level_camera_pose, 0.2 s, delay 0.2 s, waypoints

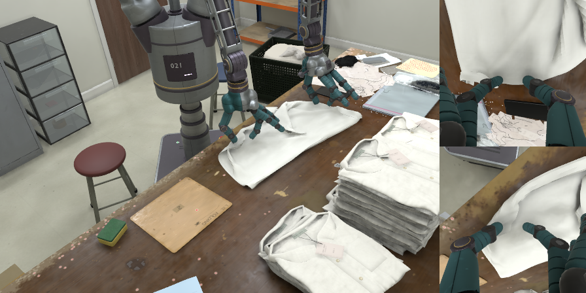R -3 1039 1461, 2 100 -1, 98 -1 20, 52, tips 0 -41 232, 37 164 206, 0 39 235, -37 164 207. L 392 1049 1714, 17 97 -19, -63 25 73, 52, tips 0 41 232, 37 -164 206, 0 -39 234, -37 -164 207. Camera 1851, -6 60 80, 99 10 0
R499760615502600499598499520052t500500500i500500500m500500500r500500500 L598762678517597481437525573052t500500500i500500500m500500500r500500500

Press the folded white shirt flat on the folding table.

R498751616501600499598499520052m500501500 L598762678517596480437526573055t500503501r500501500
